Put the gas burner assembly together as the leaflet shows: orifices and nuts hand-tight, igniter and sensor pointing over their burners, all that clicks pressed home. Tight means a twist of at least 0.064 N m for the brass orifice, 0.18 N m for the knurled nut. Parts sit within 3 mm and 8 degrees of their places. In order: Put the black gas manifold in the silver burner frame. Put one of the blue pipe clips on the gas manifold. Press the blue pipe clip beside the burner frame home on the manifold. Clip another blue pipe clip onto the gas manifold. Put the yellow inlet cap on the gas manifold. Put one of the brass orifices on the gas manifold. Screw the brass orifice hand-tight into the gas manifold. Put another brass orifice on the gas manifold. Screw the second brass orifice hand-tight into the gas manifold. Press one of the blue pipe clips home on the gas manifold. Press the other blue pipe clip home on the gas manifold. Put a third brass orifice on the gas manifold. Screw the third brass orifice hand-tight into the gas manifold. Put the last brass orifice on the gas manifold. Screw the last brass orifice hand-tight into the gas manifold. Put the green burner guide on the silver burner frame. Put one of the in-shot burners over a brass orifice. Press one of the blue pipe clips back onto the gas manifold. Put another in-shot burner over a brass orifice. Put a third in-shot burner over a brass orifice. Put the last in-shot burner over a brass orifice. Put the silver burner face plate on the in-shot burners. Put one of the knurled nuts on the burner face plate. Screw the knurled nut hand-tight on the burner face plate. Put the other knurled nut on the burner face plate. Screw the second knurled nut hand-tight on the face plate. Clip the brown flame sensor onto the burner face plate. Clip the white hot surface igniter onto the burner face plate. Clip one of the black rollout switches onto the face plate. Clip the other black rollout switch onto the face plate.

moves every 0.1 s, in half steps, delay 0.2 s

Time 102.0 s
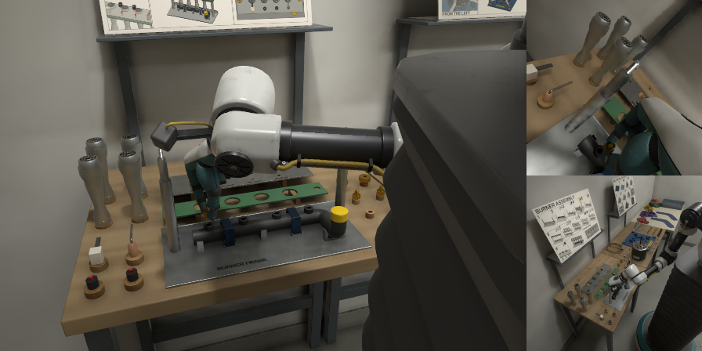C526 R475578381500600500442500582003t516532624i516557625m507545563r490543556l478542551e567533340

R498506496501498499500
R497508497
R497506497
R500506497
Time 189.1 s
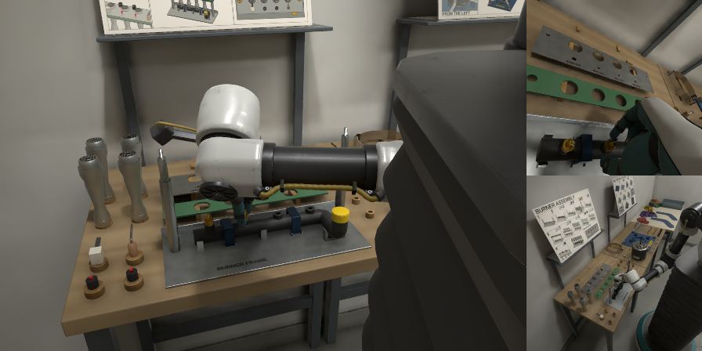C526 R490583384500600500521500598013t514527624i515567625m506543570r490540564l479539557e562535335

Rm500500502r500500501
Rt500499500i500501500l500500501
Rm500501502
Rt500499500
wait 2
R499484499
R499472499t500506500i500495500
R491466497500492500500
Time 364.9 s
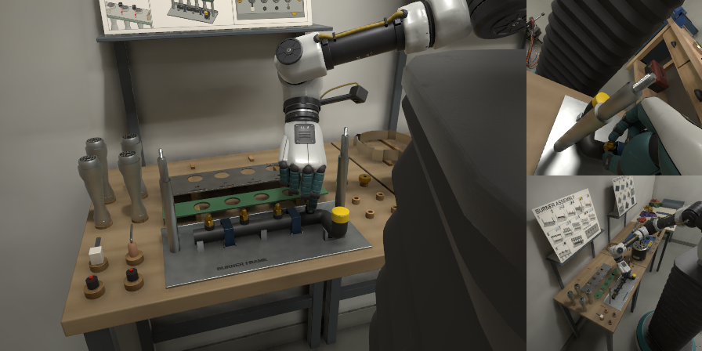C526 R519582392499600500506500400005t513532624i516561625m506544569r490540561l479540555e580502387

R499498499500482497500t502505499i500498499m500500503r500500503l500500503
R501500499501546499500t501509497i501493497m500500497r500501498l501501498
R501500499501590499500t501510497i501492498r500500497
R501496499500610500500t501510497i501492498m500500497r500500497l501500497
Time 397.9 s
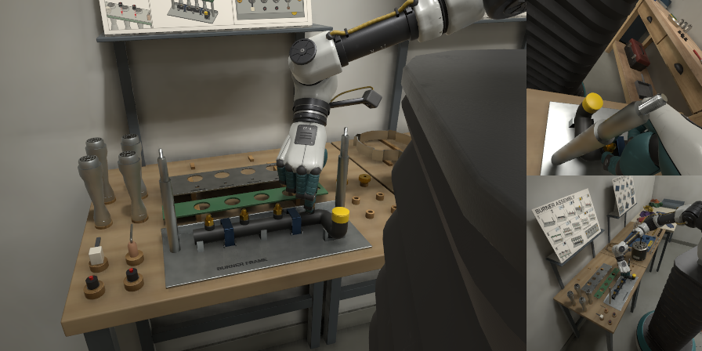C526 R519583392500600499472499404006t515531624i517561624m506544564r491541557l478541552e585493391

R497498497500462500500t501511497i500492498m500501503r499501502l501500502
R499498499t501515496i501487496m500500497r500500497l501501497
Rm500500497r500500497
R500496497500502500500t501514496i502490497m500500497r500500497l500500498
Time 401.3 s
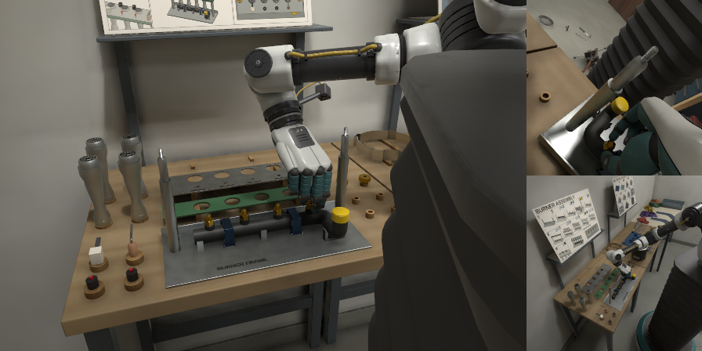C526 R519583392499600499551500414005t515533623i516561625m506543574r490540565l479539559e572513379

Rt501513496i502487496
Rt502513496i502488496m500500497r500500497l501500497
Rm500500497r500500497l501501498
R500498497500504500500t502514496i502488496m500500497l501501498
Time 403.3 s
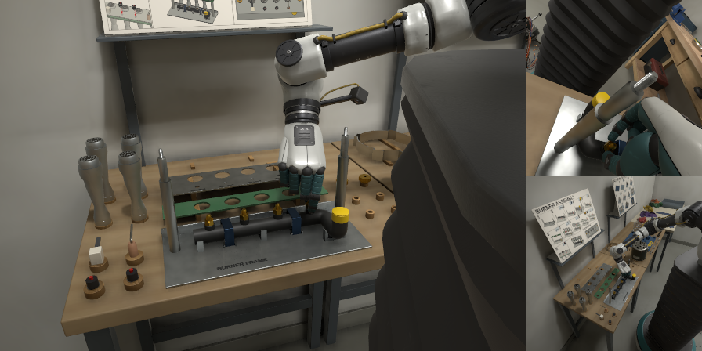C526 R519583392500600500495500400005t514532623i517560624m506545563r491541556l478542551e582500388

Rt501498501i499502501m500499505r500500504l501498503
Rt501497501i499503501m500500506r499501505l500498505
Ri499503501m500500506r500499505l500499503
Ri499502500m500501504r500499504
Rt500502500i499499500m500500505r500499504l501500504
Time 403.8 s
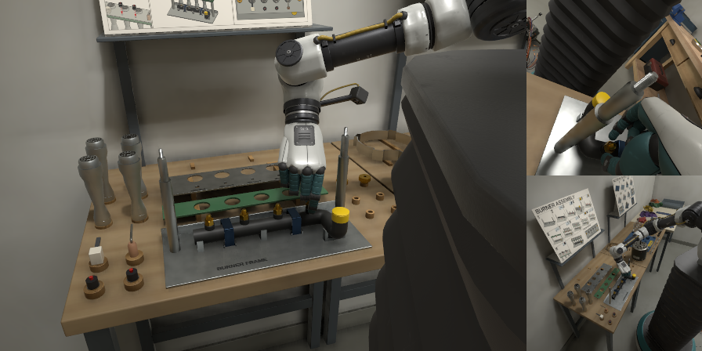C526 R519583392500600500496500400010t515529624i516564625m506544568r490541560l479540554e582500388

R499498499500488500500t501504499i500496499m500500503
R499498499500474500500t500501500i500499500
R497498497500474500500t500504500i500496500
R498496496500486500500t500502501
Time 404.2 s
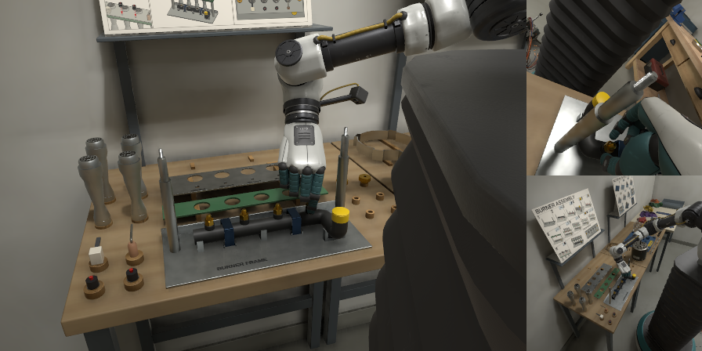C526 R519583392500600500498500400009t515530624i515564625m507544574r490540565l479539558e581500388

Rt500503500i500496500
Rt500499500
Rt501505498i501496498
Rt501512496i502490496m500500497r500500497l500500498
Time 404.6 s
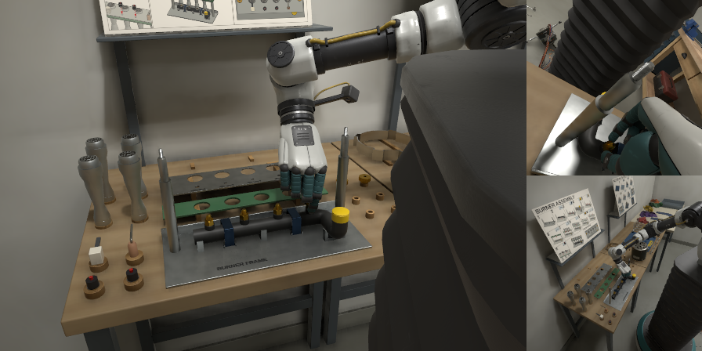C526 R519582392500600500509500400005t515532625i516560625m507544574r490540566l479539559e579504386

R499498499t502518494i503485494
Rt501517495m500500497r500500497l501500497
R500496497500512500500t501516495i502487495m500500497r500500497
R500496497500528500500m500500497l501501498
R500498497500540500500m500500497r500500497l500500498
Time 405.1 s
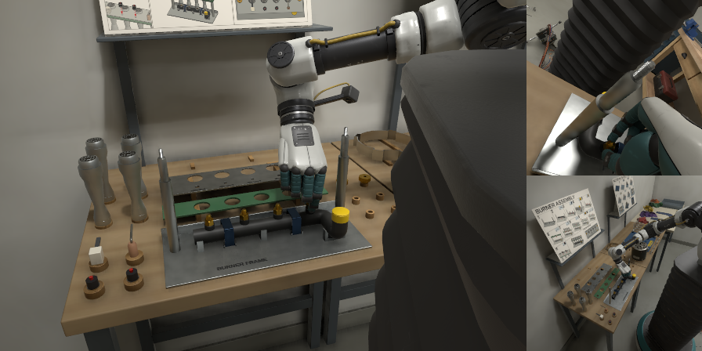C526 R519583392500600500509500400001t515534624i517558624m507544571r490540563l479539557e579504386

R499498499500544500500t503516495m500500497l500500498
R499496499500544500500m500500497r500501497l500500498
R499496499500544500500
R499498499500544500500m500500497r500501498l500501498
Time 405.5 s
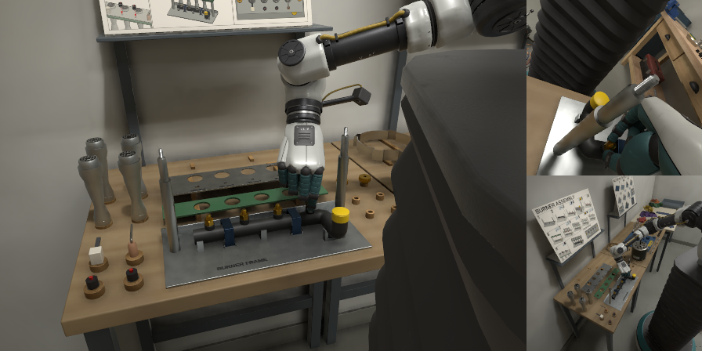C526 R519583392500600500487500401001t514534624i517558624m507544567r490540560l479540554e583498389

R499498499500544500500
R500498497500532500500
Rt503514495i501488496m500501499r500501499l500501499
Rt502506498i501495498
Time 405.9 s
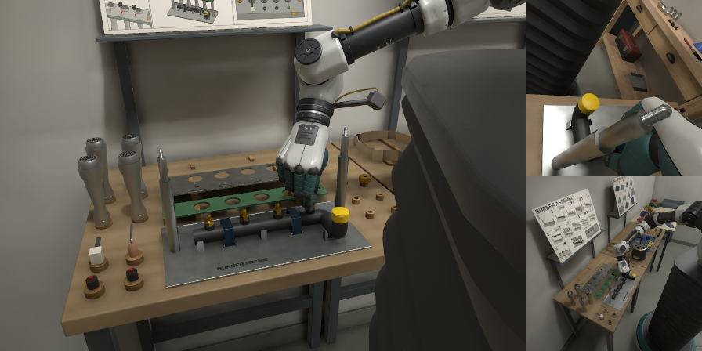C526 R519583392500600500458500409001t514534624i517558624m507544564r490541557l478541552e587489393

Rt500499500i500501500m500500501r500500501l500500501
Rt500498500i500503500m500499501r500499501l500499501
Rt500496500i500504500
R499496499
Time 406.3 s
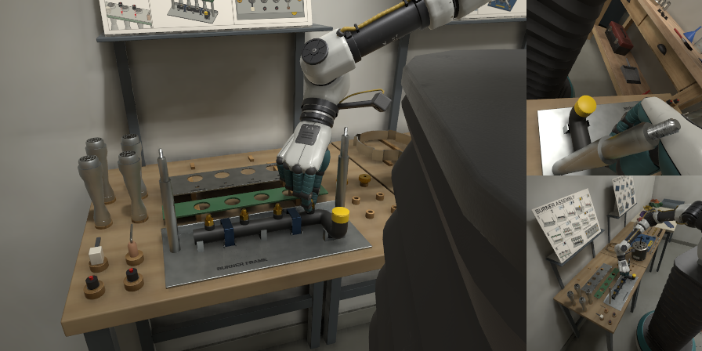C526 R519583392500600499452500412003t514533624i517559624m507545563r490541557l478541551e587486394

Ri500501500
Rt501498500i499502500m500499504r500500503l500500502
Ri499503501m500500506r500499504l500500503
Ri499503501m500500506l501499503
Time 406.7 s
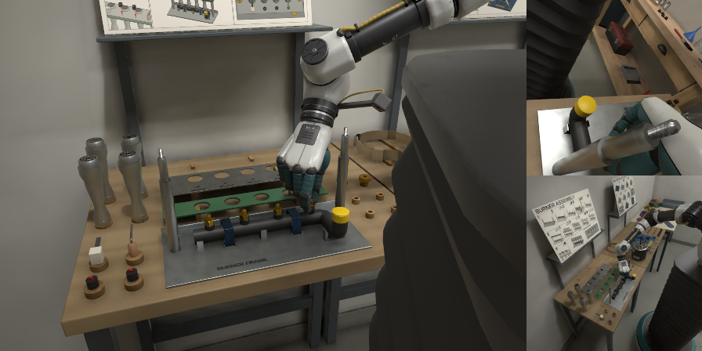C526 R519583392500600499452500412008t514529624i517562624m507544564r490540557l478541552e587486394

Rr499501504l500500502
Rm499500502r500501504l501498503
Rm499500502
Ri499501500m500500502r500500502l501499503
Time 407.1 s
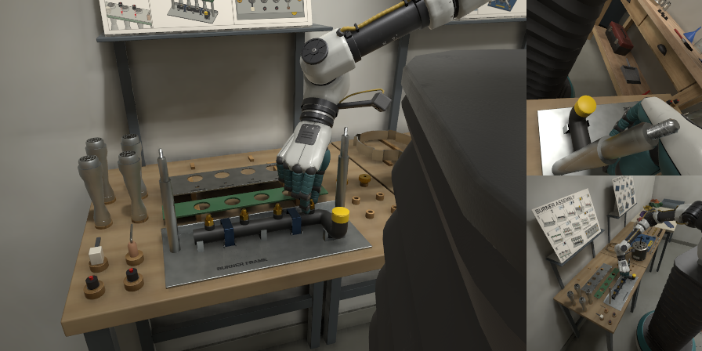C526 R519583392500600499452500412011t515528624i516565625m507544570r490540562l478540556e587486394

R499498499500490500500m500500502
R500498497500458500500m500500502
R500498497500424500500m500500502
R498496496501406501500
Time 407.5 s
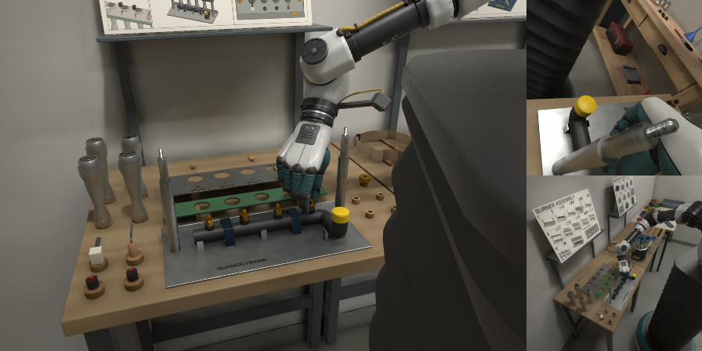C526 R519583392500600500454500411012t515528624i515566625m506543572r490540566l479539559e587487394

R497496497500402500500i500499500
R500496497501402499500t501505499i501494499m500500499l500501500
R499498499501412499500t501500500i500499500m500501500
R500496497501444499500t501506499i501494499m500500499r500500499l500500499
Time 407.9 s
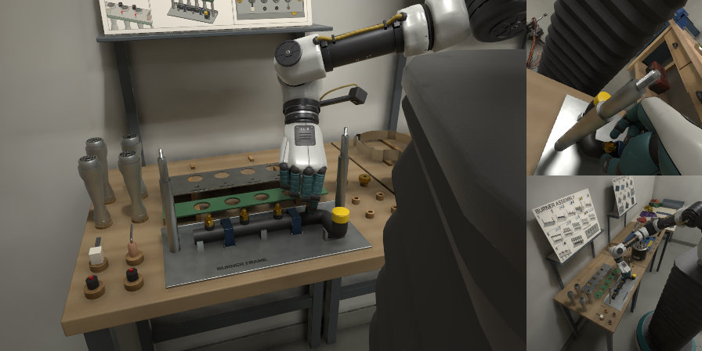C526 R519583392499600500507500400012t515528624i515567625m506543574r490540566l479539559e580503387

Rt500498501i500501501m500500501r500500501l500500501
Rt500504499i501495499m500500499r500500499l500500499
Rt500509498i501491497m500500497r500500497l501500497
Rt501515496i502485495l501500497
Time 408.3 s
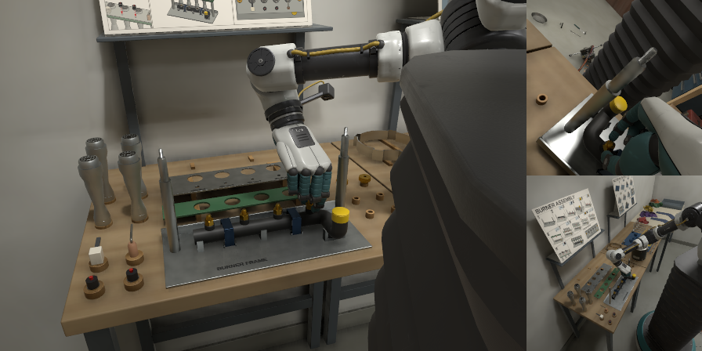C526 R519582392499600500546500411006t516532623i516562625m507543573r490540565l479539559e573512380

Rm500500497r500500497l501501497
Rm500500497r500500497l500500498
R500498497500504500500t502514496i502488496m500500497l500500498
R499498499500520500500i502487496m500500497r500500497l500500498
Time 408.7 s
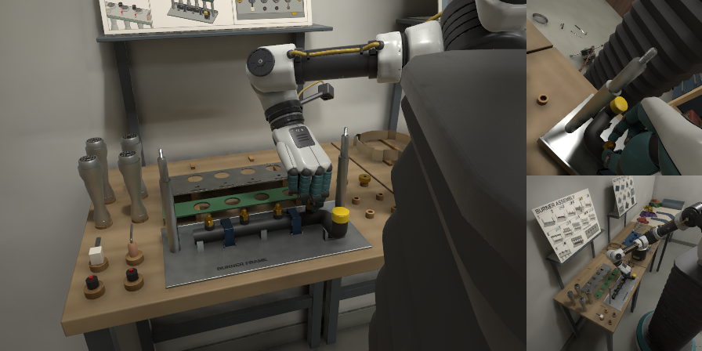C526 R519583392500600500546500411002t515534623i516558624m507544570r490540562l479540556e572512380

R499498499500534500500m500500497l500501498
R499498499500544500500t501514495m500500497r500501497l500501498
R500498497500544500500
R499498499500544500500m500501498l500501498
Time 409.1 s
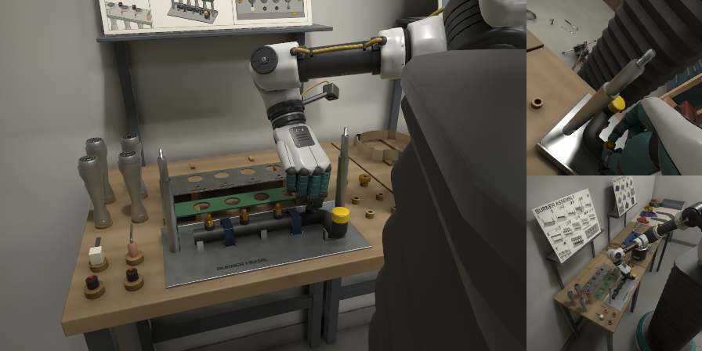C526 R519583392500600500536500407001t515534624i516558625m507544566r490540559l479540553e574510382

R499498499500544500500t502514495m500501498r499501499
R499498499500544500500
R499498499500540500500
R497498497r500502499
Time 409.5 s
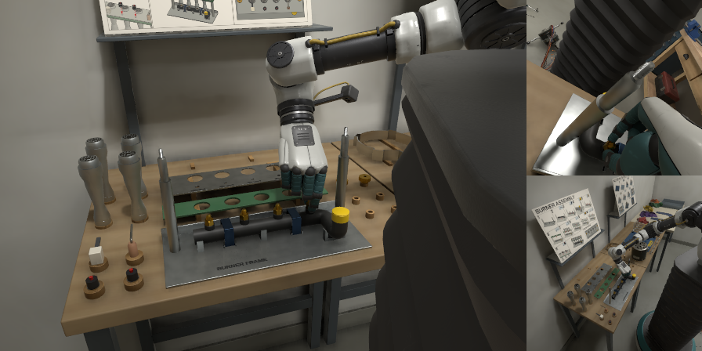C526 R519583392500600500507500400002t514534623i516558625m507545564r490541557l478541551e580503386

R497498497499510501500t503510497i501492497r500501499
Rt501502499i500498499r500499500
Rt501499500i500502500
Rt501497500i500504500
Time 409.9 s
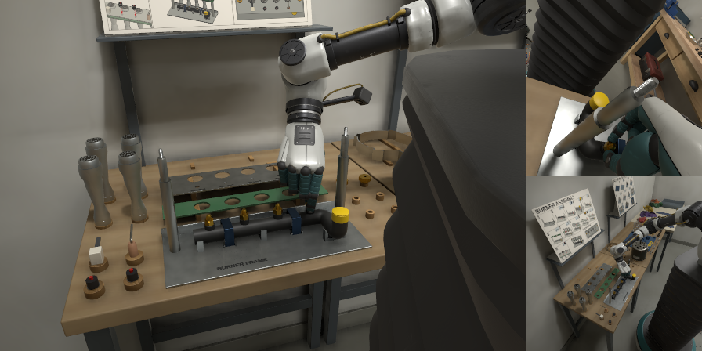C526 R519583392500600500489500401003t513534623i516558624m507545563r490543556l478541551e583498389

Rt501497500
Rt500498500
Ri499502500m500500502r500500502l500499501
Rt501498501i499503501m500499505l501497503
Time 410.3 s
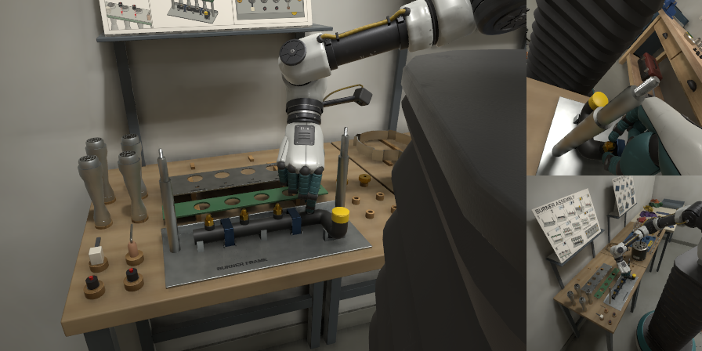C526 R519583392500600499488499401008t514530623i516562624m507545563r490541556l478541551e583498389

Rm500499504r500499506l501498505
Ri500502501m499499507r500499504
Ri500501500m499500504
Rt501498500i500502500m500501504r500500502l500500502
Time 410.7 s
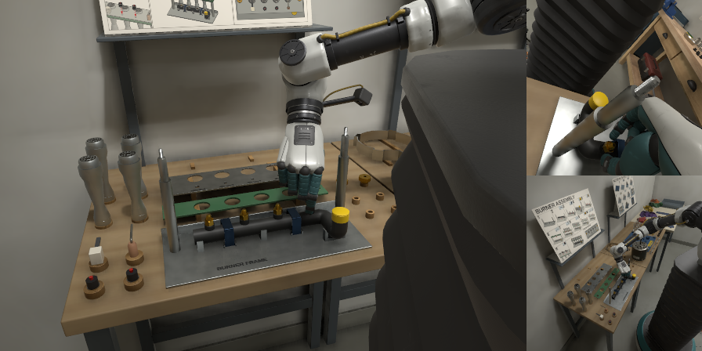C526 R519583392500600499488499401011t514528624i515565625m507544567r490541559l479539554e583498389

Rm500500502r500500502
Rm500500502r500500502l500500502
Rt500499500m500500502r500500502
Rm500500502r500500502l501500502
Rr500500502
hold
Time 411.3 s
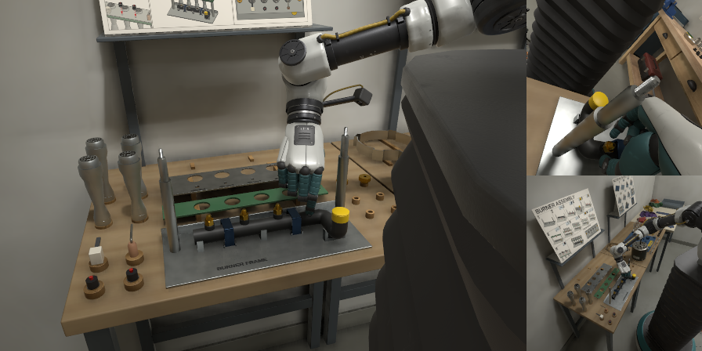C526 R519583392500600499488499401015t515526624i515568626m506543574r490540565l479539558e583498389

hold
R500496500501474499500t500502500i500498500
R500496500501450499500t500506499i500493499m500500499r500500499l500500499
R499498499500434500500t500502499i500497499m500501500r500500499l500501500
R500498497500436500500t500508498i501492498m500500499r500500499l500500499
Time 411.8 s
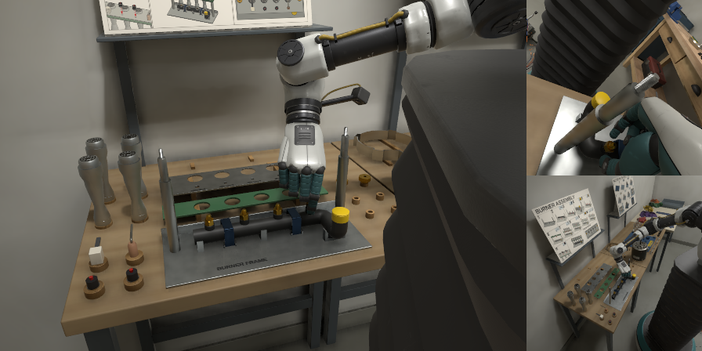C526 R519583392500600500498500400013t515527624i515567626m506543574r490540566l479539559e582499388

R498498496500456500500t500501500i500498500m500500501r500500501l500500501
Rt501506499i501493499m500500498r500500499l500500499
Rt501511497i502489496m500500497r500500497l501500497
Rt501513496i502487495
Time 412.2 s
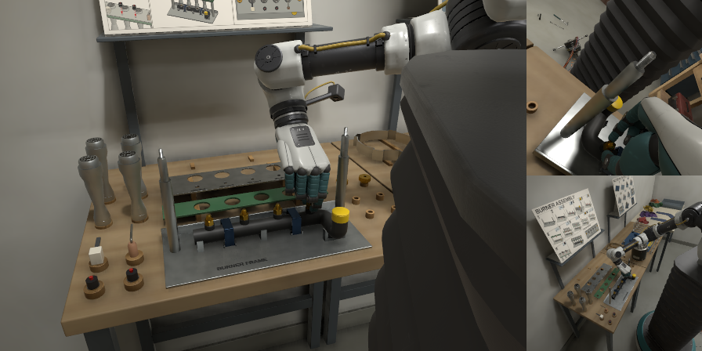C526 R519583392499600499533500405005t515532623i516560625m507543574r490540566l479539559e575509382

Rt501513496i502487495m500500497r500500497l501501497
R500496500501502499500i502488496m500500497r500500497l500500498
R500496500500516500500m500500497l500500498
R500496500500532500500t501513496m500500497r500500497l500500498
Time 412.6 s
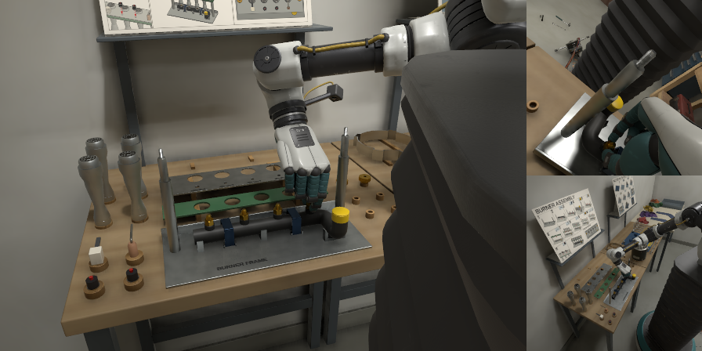C526 R519583392500600499533500406002t516534623i516558624m507544570r490540562l479540555e575510382

R501496499500542500500i502487495m500500497l500501498
R500498497500544500500
R499498499500544500500t503513496m500500497r500501498l500501498
R499496499500546500500
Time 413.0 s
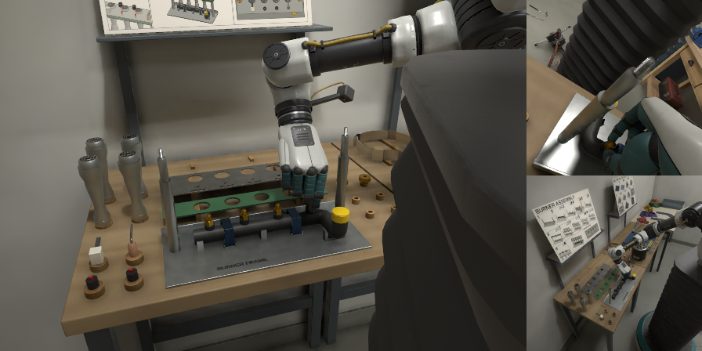C526 R519583392500600500513500401001t514534623i516558624m507544566r490540559l479540553e578506385

R499496499500544500500
R497496497500542500500t507513496m500501499r500501499l500501499
R497496497500528500500
Rt506510497i501491497
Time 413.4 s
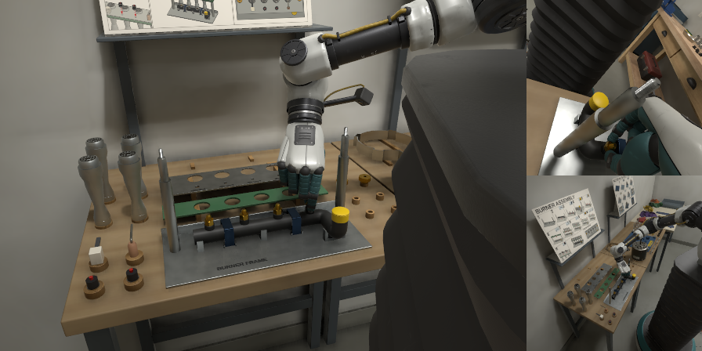C526 R519583392500600500487500401001t511535623i517558624m507544564r490541557l478541551e583498389

Rt502504499i500497499
Rt500499500i500501500m500499501r500499501l500499501
Rt500497500i500503500
R499498499i500503500
hold
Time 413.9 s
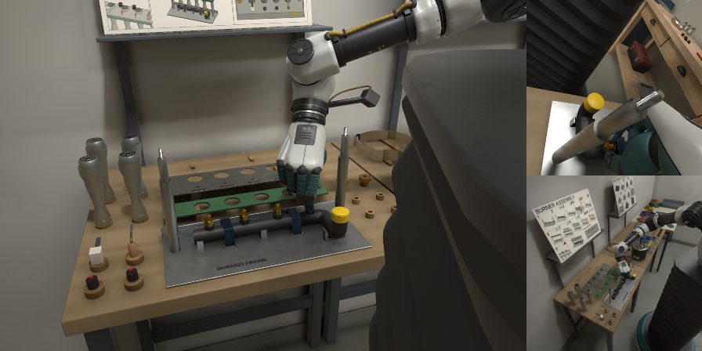C526 R519583392500600499475500403003t511534623i517558624m507545563r490542556l478542551e585494391

Rt501499500
Rt502498501i499502501m500500505r500500503l500500502
Rt503497501i499503501m500500506r500499504l501499506
Ri499503501m500500506r500500507l501499505
Ri499502500m499501504l500500503
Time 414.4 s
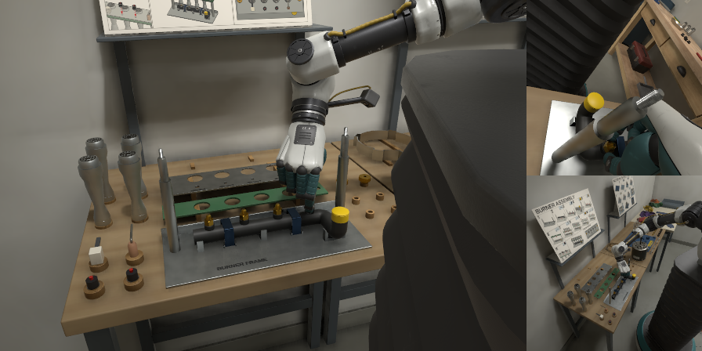C526 R519583392500600500475500403007t512530623i516562625m507544565r491540558l478541552e585494391

Rt501499500i499502500m499500502l500500502
R499486499m500500502r499500502
R499468499m500500502
R480454500501506501500m500500502r500500501l500500501
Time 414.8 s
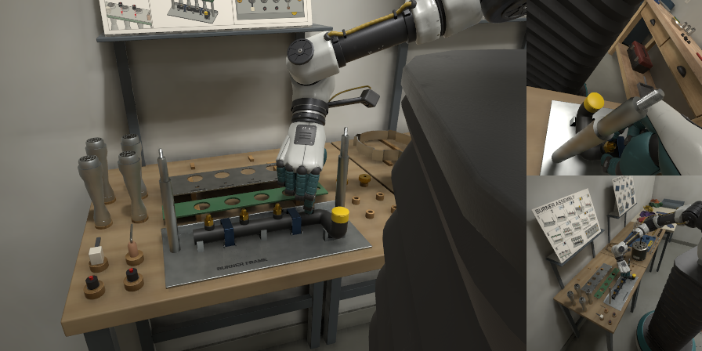C526 R519583392500600499475500403011t514528624i515566625m506544571r491540565l478540557e585494391

R449454501500518500500
R417464503500530500500t500496501i500503500m500500501
R394478504500538500500l501499501
R384490503500540500500t500494500i500505500
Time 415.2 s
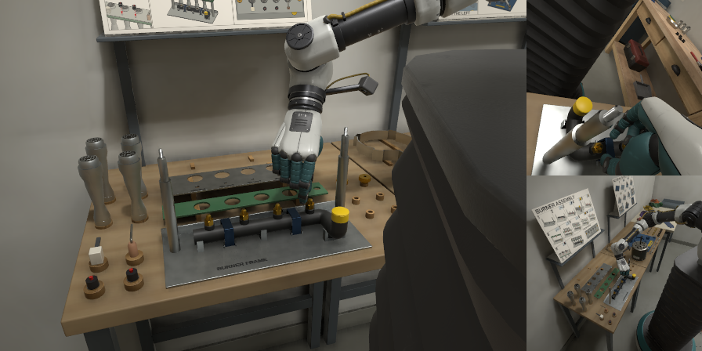C526 R517577392500600500472500404012t515528624i515566625m506544573r490540566l478540559e584487395

R381498503500542500500
R391504501500538500500t501496500i500504500
R408508498501532501500
R436508497501522501500t500498500
